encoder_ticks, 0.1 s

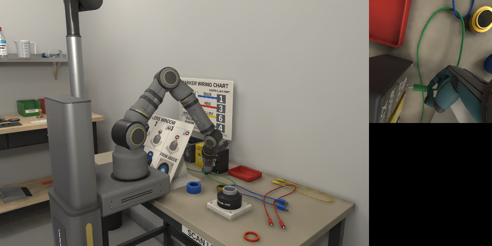R joints -6 36 -26 117 66 50 54, 459 3 39, 44 80 -41, -30 -30 -91, 0, tips 11 32 89, 16 43 91, 6 38 53. Torso joints 595. Base. Camera -471 -930 531, 64 74 -21, 76 -65 0
1978,2463,1748,3381,2800,2619,2663,0,11,32,89,16,43,91,6,38,53,595,0,0,2048

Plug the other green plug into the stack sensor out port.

1978,2461,1748,3385,2800,2618,2661,0,16,42,84,18,33,85,6,38,52,595,0,0,2048
